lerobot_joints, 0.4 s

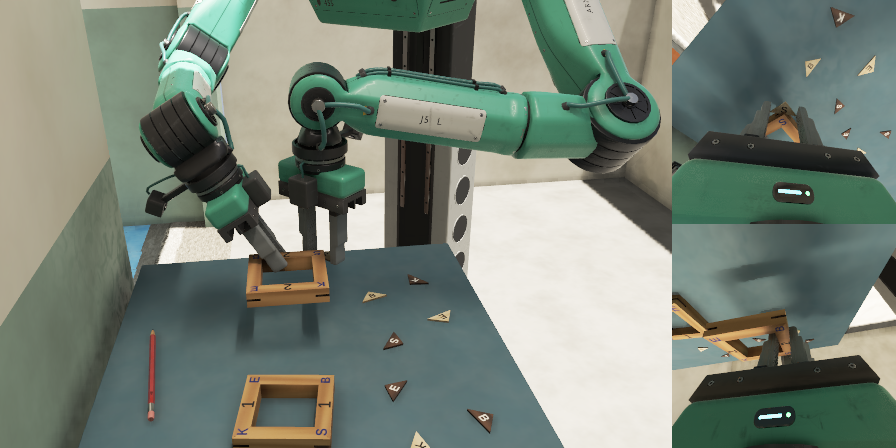R joints 52 -9 -58 52 -112 89 96, 567 182 88, -35 35 -87, -72 -70 1, 17. L joints 33 38 -48 108 49 -100 48, 515 221 90, 1 0 -100, 1 100 0, 39. Torso joints 770. Camera 1088 721 492, -69 -58 -43, -63 78 -3
{"right_j1.pos": 52.1, "right_j2.pos": -9.5, "right_j3.pos": -57.9, "right_j4.pos": 52.2, "right_j5.pos": -112.4, "right_j6.pos": 88.7, "right_j7.pos": 95.6, "right_grip.pos": 15, "left_j1.pos": 33.2, "left_j2.pos": 38.2, "left_j3.pos": -48.1, "left_j4.pos": 107.6, "left_j5.pos": 49.3, "left_j6.pos": -100.2, "left_j7.pos": 48.2, "left_grip.pos": 35, "t1.pos": 769.7}

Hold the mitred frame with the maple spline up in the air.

{"right_j1.pos": 52.1, "right_j2.pos": -9.4, "right_j3.pos": -57.8, "right_j4.pos": 52.2, "right_j5.pos": -112.4, "right_j6.pos": 88.7, "right_j7.pos": 95.6, "right_grip.pos": 0, "left_j1.pos": 33.9, "left_j2.pos": 37.7, "left_j3.pos": -48.1, "left_j4.pos": 106.4, "left_j5.pos": 49.3, "left_j6.pos": -100.0, "left_j7.pos": 47.6, "left_grip.pos": 28, "t1.pos": 769.7}
